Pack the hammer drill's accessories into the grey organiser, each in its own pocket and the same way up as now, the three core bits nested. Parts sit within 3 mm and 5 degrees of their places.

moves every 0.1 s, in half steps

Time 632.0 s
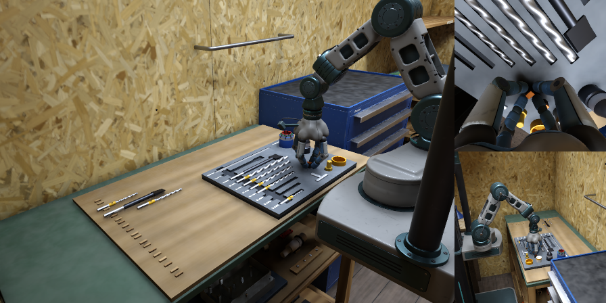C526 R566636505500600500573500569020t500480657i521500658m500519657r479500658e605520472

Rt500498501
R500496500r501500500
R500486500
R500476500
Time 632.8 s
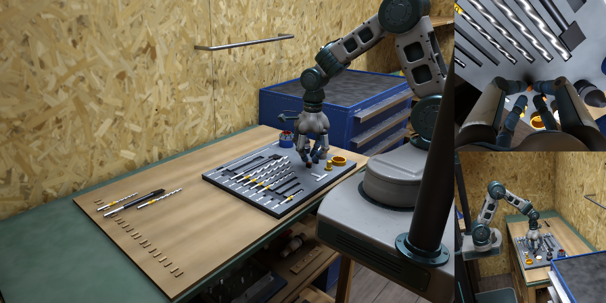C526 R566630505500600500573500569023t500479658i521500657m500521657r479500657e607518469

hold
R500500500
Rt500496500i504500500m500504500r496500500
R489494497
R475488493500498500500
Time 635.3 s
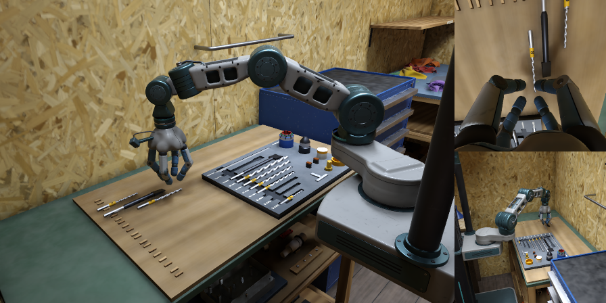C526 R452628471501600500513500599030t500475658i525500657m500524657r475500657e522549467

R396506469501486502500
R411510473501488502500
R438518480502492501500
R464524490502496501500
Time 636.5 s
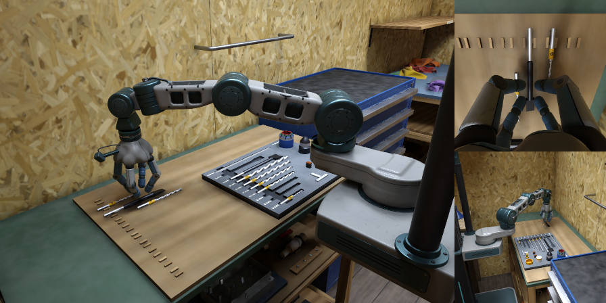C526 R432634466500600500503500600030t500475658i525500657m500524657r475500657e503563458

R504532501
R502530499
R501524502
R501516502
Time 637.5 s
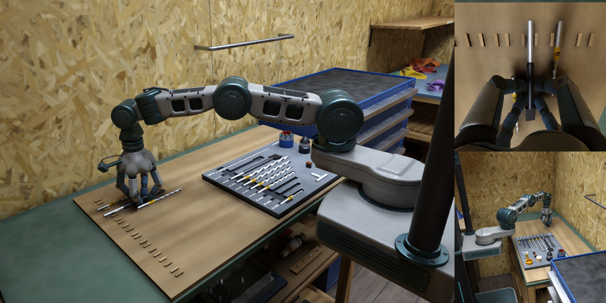C526 R432641466500600500503500600028t500477658i524500657m500524657r476500657e503565459

Rt500505500
Rt500506500i495500500m500495500r505500500
Rt500501500i501500500m500501500r505500500
Rt500503498i497500498m500496498r503500498
Rt500511494i484500492m500483492r514500492
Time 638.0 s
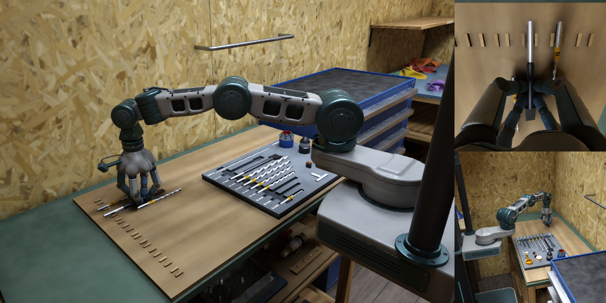C526 R432641466500600500503500600023t500480658i522500658m500522658r481500658e503565459

Rt500518490i472500484m500472484r525500485
Rt500520489i469500481m500469480r529500482
Rt500514492i478500487m500477486r522500487
Rt500515491i476500485m500476484r523500485
Rt500516491i475500484m500475484r524500484
Rt500517490i474500483m500474482r525500483
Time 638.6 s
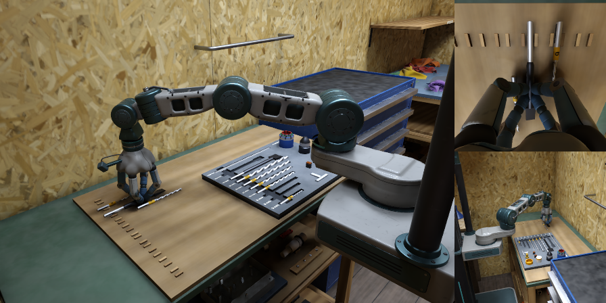C526 R432641466500600500503500600011t500485655i515500655m500515655r485500655e503565459

R500494500e502504501
R502478501
R515458508
R532442516501500502500
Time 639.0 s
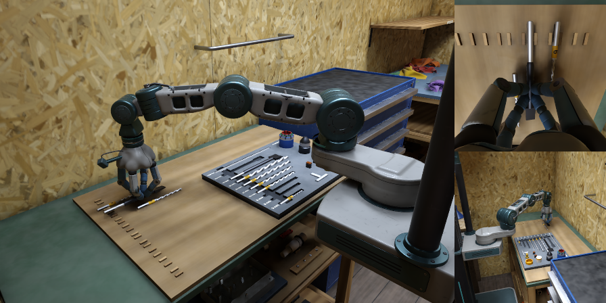C526 R433637466500600500503500600011t500485655i515500655m500515655r485500655e505563460

R560448535501500504500
R585462551502500506500
R604478560502500508500e609444548
R609490561504500507500e617454539
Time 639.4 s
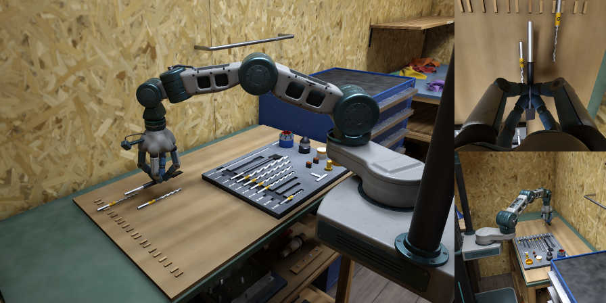C526 R449629476496600502503498600011t500485655i515500655m500515655r485500655e523551468

R611496562504500507500e616454534
R609498563504500507500
R611498562505500509500
R611498562505500509500
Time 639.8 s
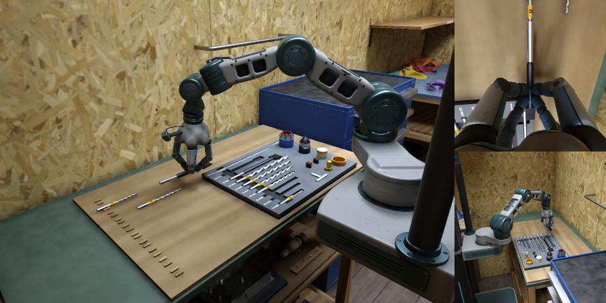C526 R472629489489599506503494600011t500485655i515500655m500515655r485500655e547541473

R609498563505500509500
R610498564505500509500
R609498563504500507500e594468511
R609498561504500507500e591476507
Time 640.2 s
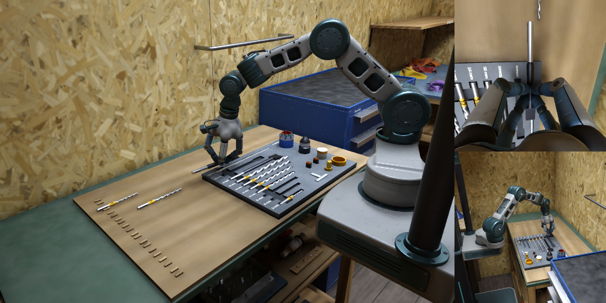C526 R492629501483598510503491600011t500485655i515500655m500515655r485500655e568532476

R597500556504500505500
R585502549501500504500
R562510536501500502500
R540520524
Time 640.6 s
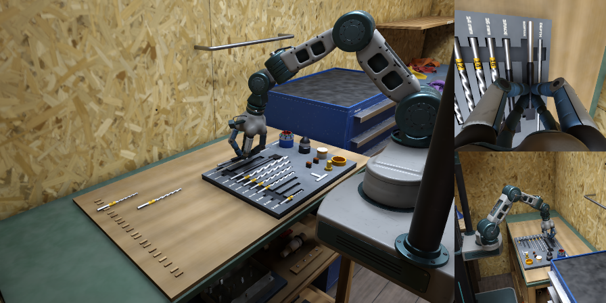C526 R513630513478597512504489599011t500485655i515500655m500515655r485500655e582529477

R520518511
hold
hold
hold
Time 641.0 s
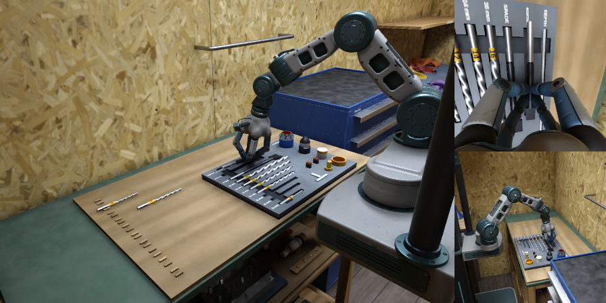C526 R516632514479597512504489599011t500485655i515500655m500515655r485500655e583529478

R498506501501500502500
R498514501
R498516499
R499512498
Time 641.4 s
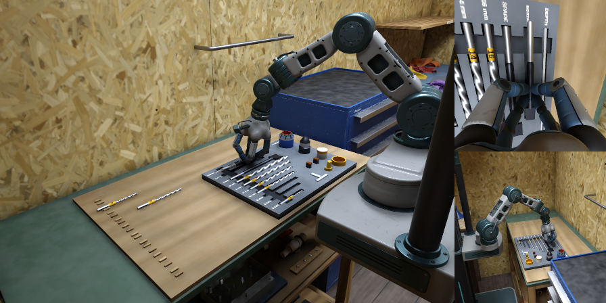C526 R515635514478597512504488599011t500485655i515500655m500515655r485500655e582530478

R504506499
R506500500498500499500
R503500503491500490500
R496502507482500482500
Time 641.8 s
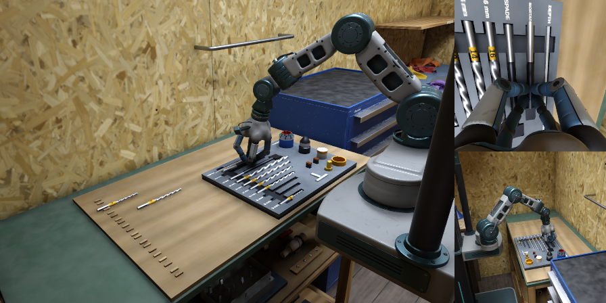C526 R516636514481598510504491600011t500485655i515500655m500515655r485500655e581531480

R492502509477498477500
R491502507477498477500
R495502504485500485500
hold
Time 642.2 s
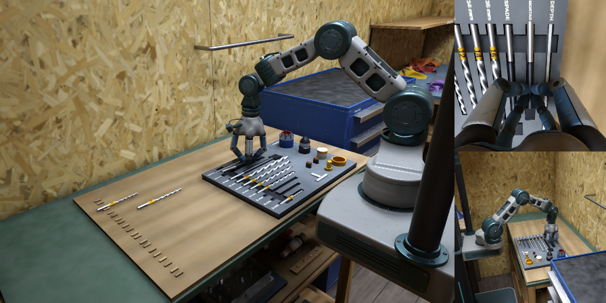C526 R515636515495600495503505600011t500485655i515500655m500515655r485500655e573535487

hold
R502498499
hold
Rt500515491i477500485m500476485r523500485
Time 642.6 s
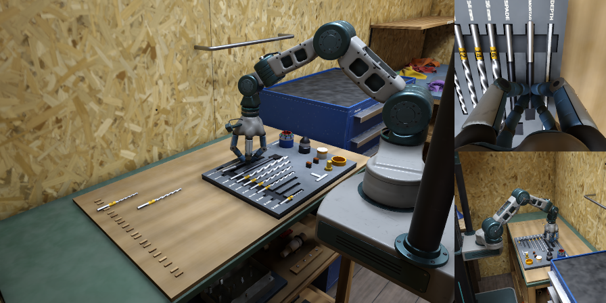C526 R515636515495600495503505600011t500485655i515500655m500515655r485500655e573535487

Rt500506496i488500493m500488493r512500493
Rt500496501i502500500m500502500r498500500
Rt500492502i507500502m500507502r492500502
Rt500492503i508500503m500508503r491500503
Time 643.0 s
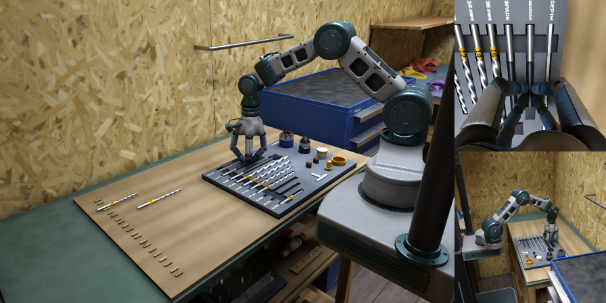C526 R515636515495600495503505600019t500480656i518500656m500518656r482500656e573535487

R500500500m500507502r493500503
Rt500499501i503500501m500503501r497500501
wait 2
Rr501500500
R498492499
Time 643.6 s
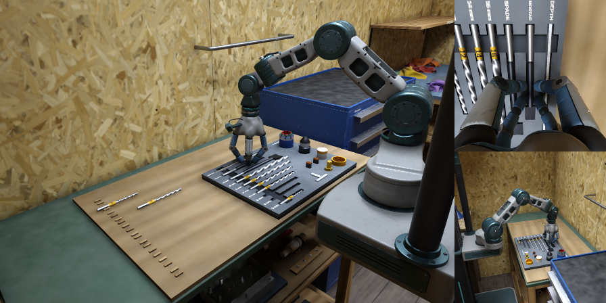C526 R515636515495600495503505600026t500478658i523500657m500523658r477500657e573535487

R492478494e505500495
R474474482
R450482464
R422494445501500498500
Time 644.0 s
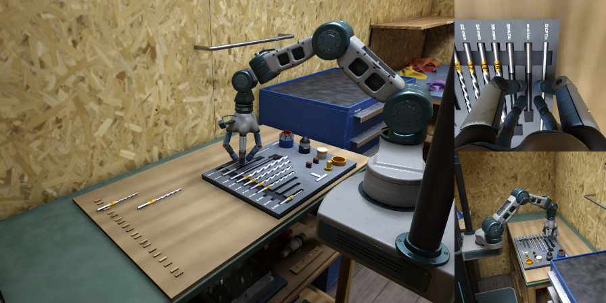C526 R508632510495600495503505600026t500478658i523500657m500523658r478500657e571535486

R406498433
R398498427501500498500
R396500426504500499500e423528470
R393502424504500499500
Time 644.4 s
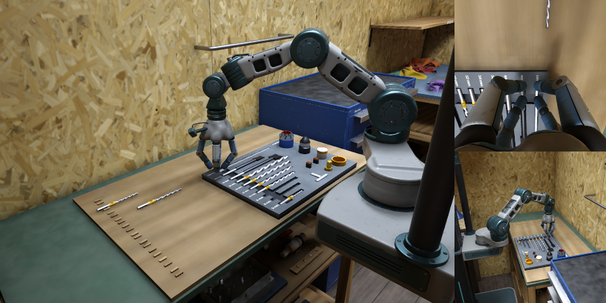C526 R486632494497600497503503600026t500478658i523500657m500523658r478500657e555539480

R395500424
R394500426501502498500
R394500426503502497500
R393500424
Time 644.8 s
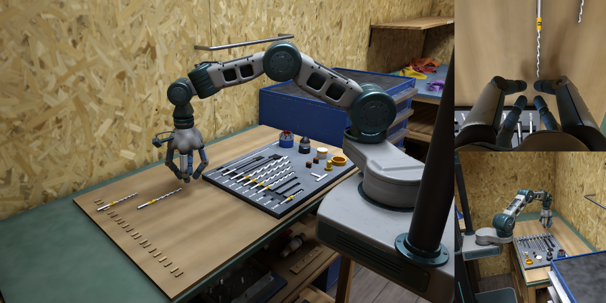C526 R464632479499600498504502600026t500478658i523500657m500523658r478500657e535546473

R396500426504500499500e412544452
R404500432
R414500437
R432502451
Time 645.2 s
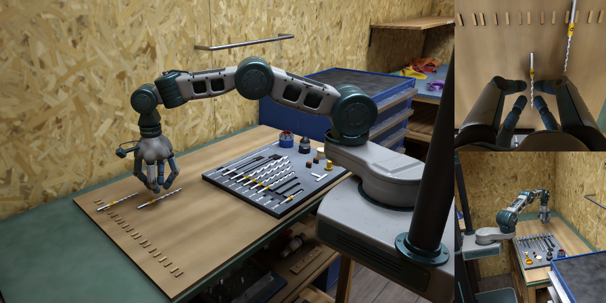C526 R444632465501600499504501600026t500478658i523500657m500523658r478500657e517554464

R450506464
R471506479
hold
hold
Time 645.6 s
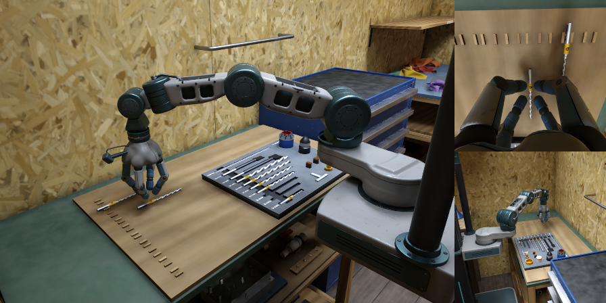C526 R439633461500600500504500600026t500478658i523500657m500523658r478500657e510557459

R501500502
hold
R500502500t500501500i499500500m500499500r501500500
R503514503502498499500t500504498i495500498m500494498r505500498
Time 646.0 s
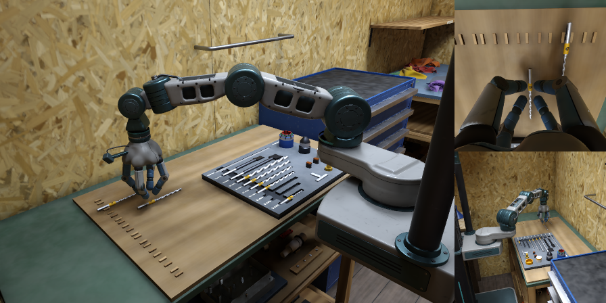C526 R439633461500600500504500600026t500478658i523500657m500523658r478500657e510557460

R505526505t500501500i499500500m500499500r501500500
R503532503500498500500t500503498i496500498m500495498r504500498
R502530501t500505498i493500497m500493497r507500497
R500526500t500501500i499500500m500499500r501500500
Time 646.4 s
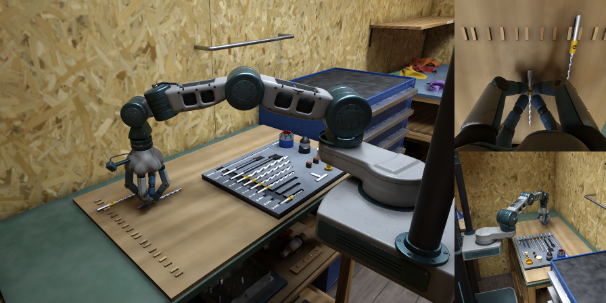C526 R440640462500600500503500600015t500483656i517500655m500516655r484500655e510560460

R500520500t500502500i496500499m500496499r503500499
R500510500t500496502i504500503m500505503r495500503
Rm500504502r496500502
Rt500497501i504500502
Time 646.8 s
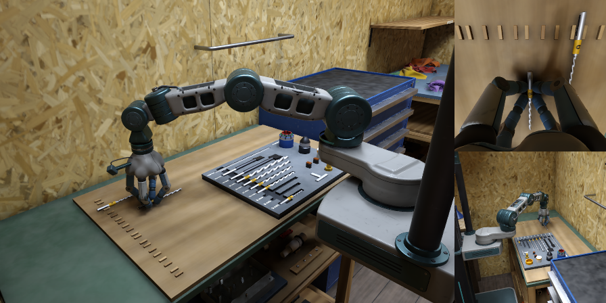C526 R439642462500600500503500600021t500480657i519500657m500520657r480500657e510561460

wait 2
Rt500505500i495500500m500495500r504500500
hold
Rt500505500i495500500m500495500r505500500
Rt500501500m500495500r505500500
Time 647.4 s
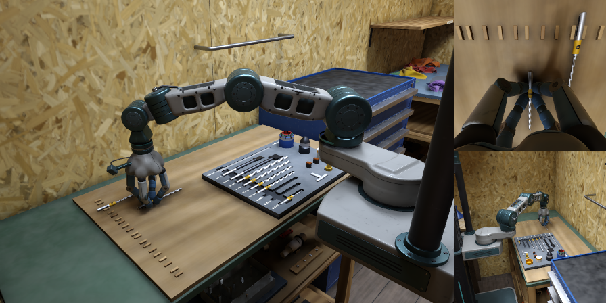C526 R439641462500600500503500600014t500484658i516500658m500516658r483500658e510561460

Rt500504498i494500497m500494497r505500497
Rt500505497i491500495m500492495r507500496
Ri492500496
Rm500495497
Rm500495498
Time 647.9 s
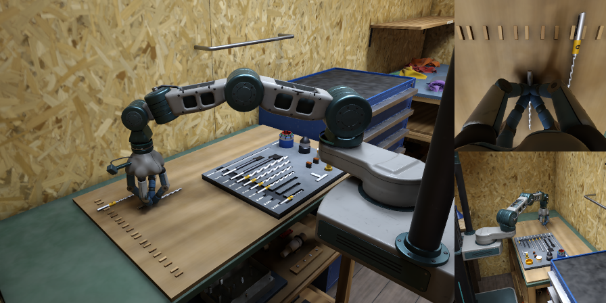C526 R439641462500600500503500600007t500487656i512500656m500512656r487500656e510560460

Rt500503499i494500497m500494497r506500497
R500494500t500504499i493500497m500493497r507500497
R500480500t500505498i492500496m500492496r508500496e504498501
R510462499i491500495m500491495r509500495
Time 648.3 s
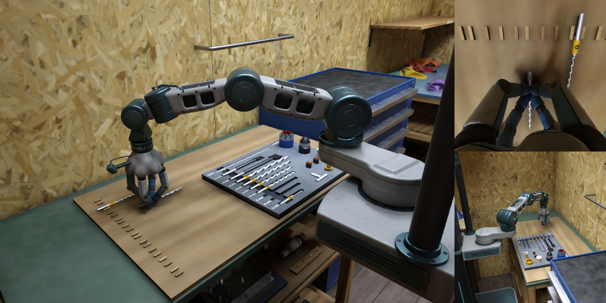C526 R439640462500600500503500600006t500487656i512500656m500512656r487500656e510560460

R530448502t500506496i490500494m500489494r510500494
R558450506501500498500t500507496i488500493m500488493r511500493
R587462506503500497500i487500493m500487493r512500493
R608476507503500495500t500508496i486500492m500486492r514500493
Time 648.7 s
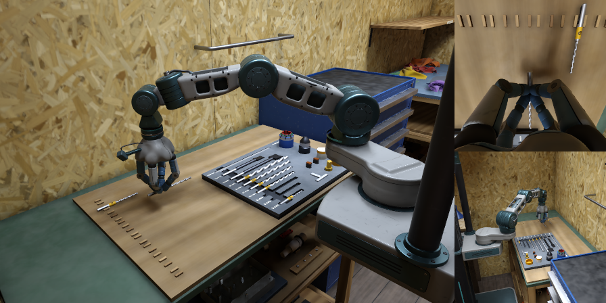C526 R451631462501600501503499600006t500487656i512500656m500512656r487500655e521551462

R619486508503500495500t500509495i485500491m500485491r515500492
R621496509504500493500t500510495i484500491m500484491r516500491e595456506
R621500509504500493500i483500490m500483490r517500490
R621500507504500493500t500511494i482500489m500482489r518500489
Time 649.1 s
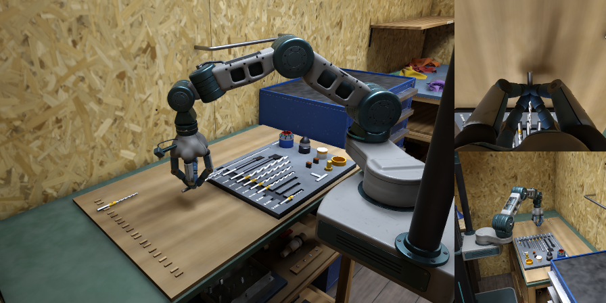C526 R476629464504600504503496600006t500487656i512500656m500512656r487500656e542540463

R623498509506500492500t500512493i481500488m500480488r519500488
R623500509506500492500
R623500509504500493500t500513492i479500486m500478486r521500486
R621500507504500493500
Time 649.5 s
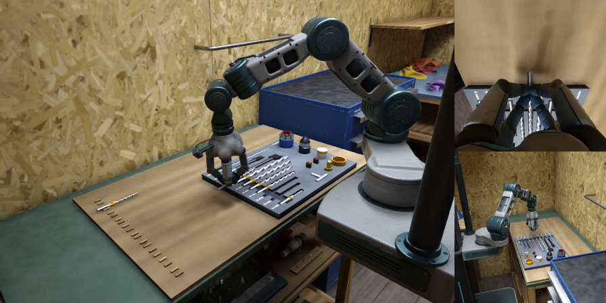C526 R499629466507599508502492600006t500487656i512500656m500512656r487500656e560530461

R619498508504502493500t500515491i477500485m500476484r523500485
R610500508i476500484m500475483r524500484
R596504508503500495500t500516490i475500483m500474482r525500483
R574510506i474500482r526500482
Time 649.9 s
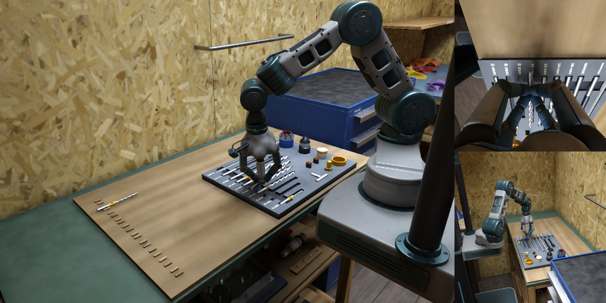C526 R525629468510599511502489599006t500488655i512500655m500512656r487500656e577523460

R547518503501500496500t500517489i473500481m500472480r527500481
R523518502
R508510500
hold
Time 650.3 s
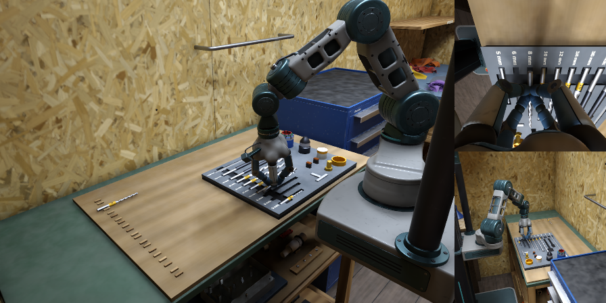C526 R532632468512599511502488599006t500488655i511500655m500512656r487500656e579522459

hold
hold
R498506501501500498500
R498512501501498498500
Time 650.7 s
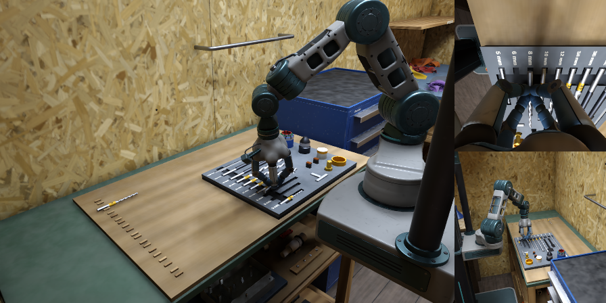C526 R532633468513598512502488599006t500488655i511500655m500512656r487500656e579522459

R498518501
R500518500
R497510497
R495504495
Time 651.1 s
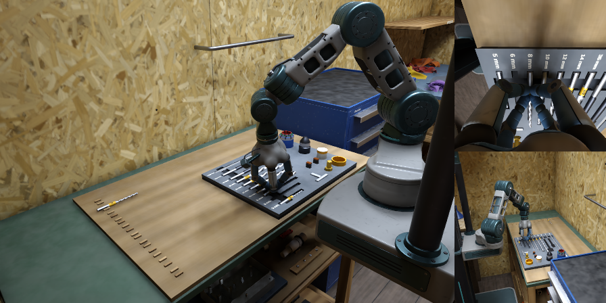C526 R531636468513598512501488599006t500488655i511500655m500512656r487500656e576524459

R497500497499500502500
R498500499495500505500
hold
R498498499
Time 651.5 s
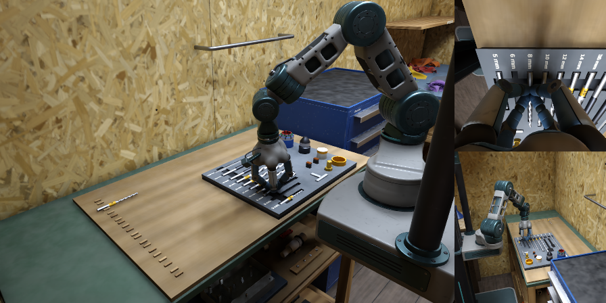C526 R531636468511599510502490599005t500488655i511500655m500512656r487500656e577523460

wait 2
Rt500515491i476500484m500475483r524500484
Rt500506496i488500492m500488492r512500492
Rt500496501i503500500m500503500r498500500
Rt500492502i509500502m500508502r492500502
Rt500491503i510500503m500510503r491500503
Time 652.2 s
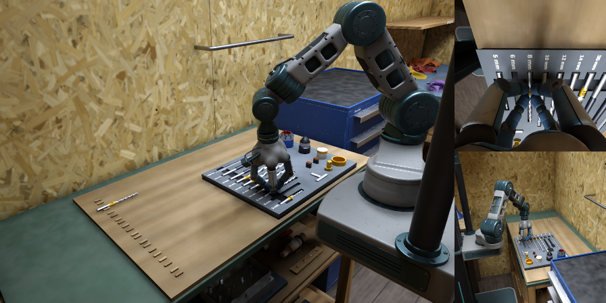C526 R531636468511599510502490599014t500483656i516500656m500516656r484500656e577523460

Rm500507502r493500502
Rt500498501i503500501r497500501
hold
hold
hold
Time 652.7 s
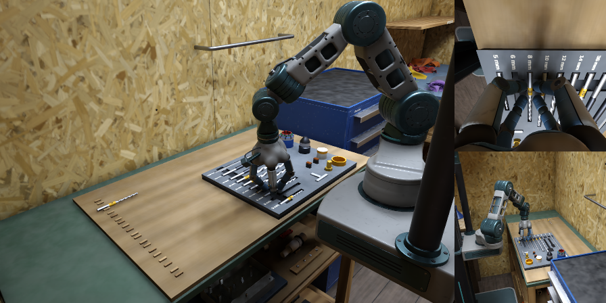C526 R531636468511599510502490599023t500479658i521500658m500521658r479500658e577523460

R498492501
R494478500501500502500
R472474497
R443482496501500502500
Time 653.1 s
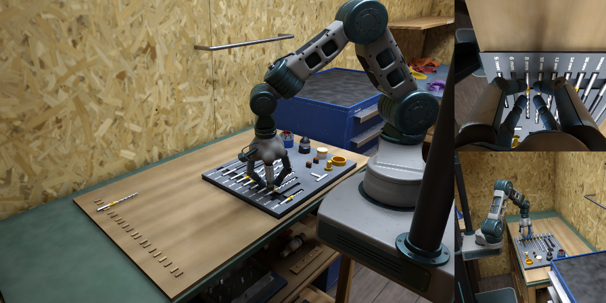C526 R529632467510599510502490599023t500479658i521500658m500521658r479500658e578522460

R412492496501500504500
R393498495502500506500
R382500494500498508500
R377500493500498508500
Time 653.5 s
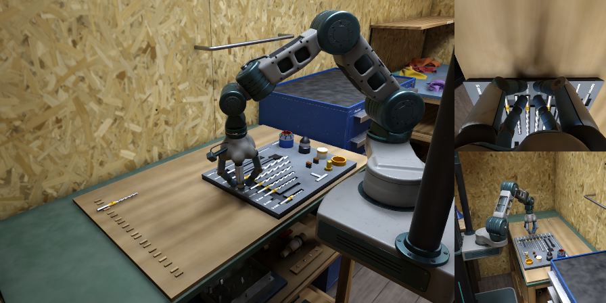C526 R504631466506599510501490599023t500479658i521500658m500521658r479500658e564528461

R377500493503500510500
R376500494503500512500
R376500494501498512500
R376502494501498512500
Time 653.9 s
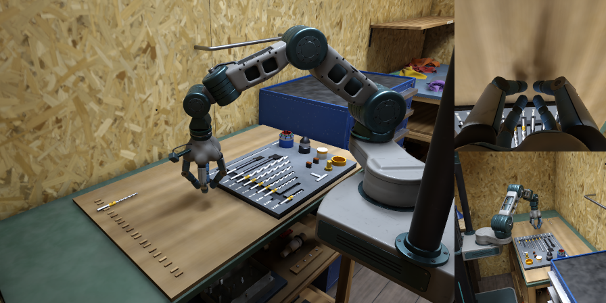C526 R478631465500599511502489599023t500479658i521500658m500521658r479500658e546536460

R377502493501498512500
R376500494503500512500
R376500494503500512500e416554482
R375500492503498512500
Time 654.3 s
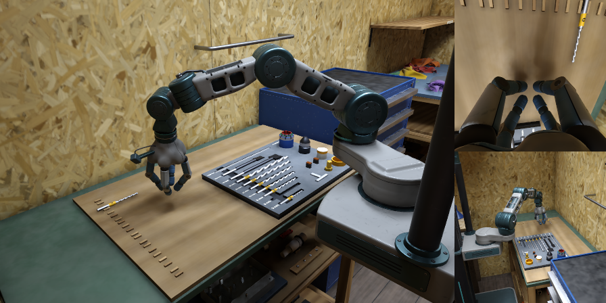C526 R451632464493599513502488599023t500479658i521500658m500521658r479500658e527546458

R377500493501498512500
R377500493501498510500
R384500495503500510500
R399500495
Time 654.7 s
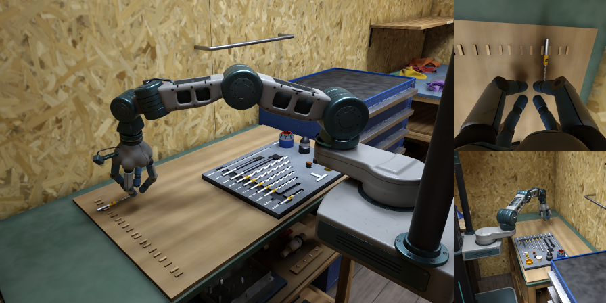C526 R427631462487598513502487599023t500479658i521500658m500521658r479500658e508556452

R422502495502500506500
R443506497502498506500
R465506502
hold
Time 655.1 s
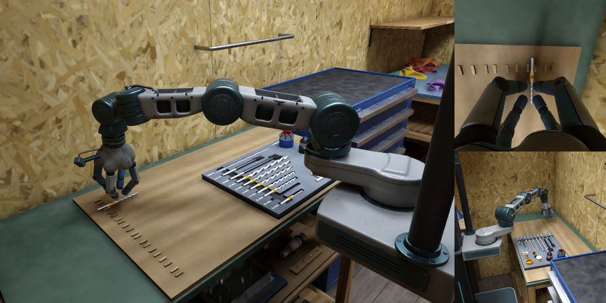C526 R416633462485598513502487599023t500479658i521500658m500521658r479500658e497564445

R496500501
hold
hold
R492512500500502500500
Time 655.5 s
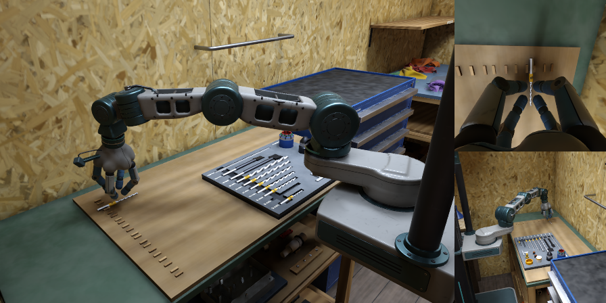C526 R416633462485598514502487599023t500479658i521500658m500521658r479500658e497564445

R485526500
R485534500500502500500
R490532503
R495526505
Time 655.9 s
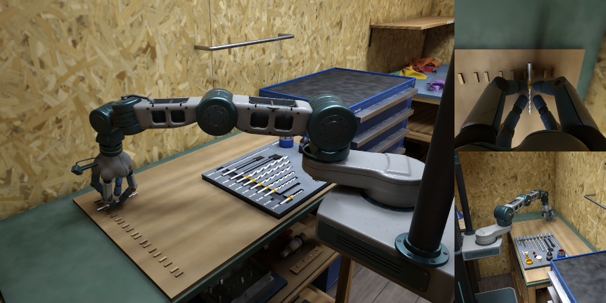C526 R413639462485598514503487599023t500479658i521500658m500521658r479500658e494569443

R497520503
R498510501
hold
hold
Rt500506500i494500500m500494500r505500500
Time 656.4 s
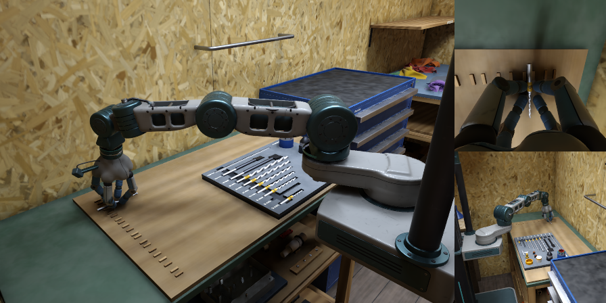C526 R413641463485598514504487599022t500480658i521500658m500521658r480500657e493571443

hold
R498504501t500506500m500494500r505500500
Rt500506500i494500500m500494500r505500500
Rt500500499i494500500m500494500r505500500
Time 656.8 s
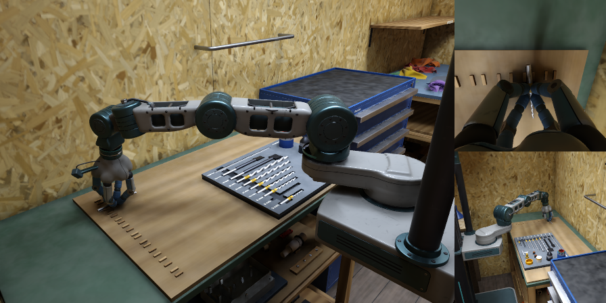C526 R413641462485598514503487599009t500486658i515500658m500514658r485500657e493571443

R501502502t500499500i497500500m500494500r505500500
Ri500500499r505500500
Rm500499499r505500500
hold
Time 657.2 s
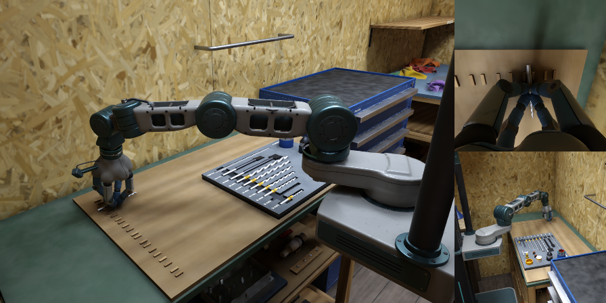C526 R413641463485598514504487599007t500485658i514500658m500511658r490500658e493571443

Rt500506497i489500495m500489494r508500495
Rm500489495
hold
R503502503
